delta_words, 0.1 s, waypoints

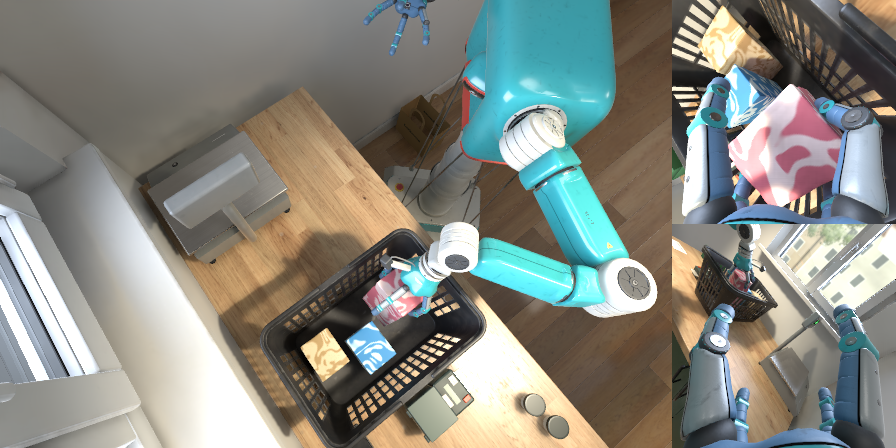R 141 715 692, -38 7 -92, -92 -1 38, 126, tips 0 -73 123, 72 0 123, 0 72 123, -72 0 123. L 138 850 100, -38 88 -28, -60 0 80, 83, tips 0 50 123, 76 0 122, 0 -47 123, -76 0 122. Camera 1084, 0 96 29, 100 0 0

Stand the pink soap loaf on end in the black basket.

R up 1 away 1 tipaway 0 L right 1 down 22 away 2 tipaway 0 close 14t500459487i500500500m500553474r499500500
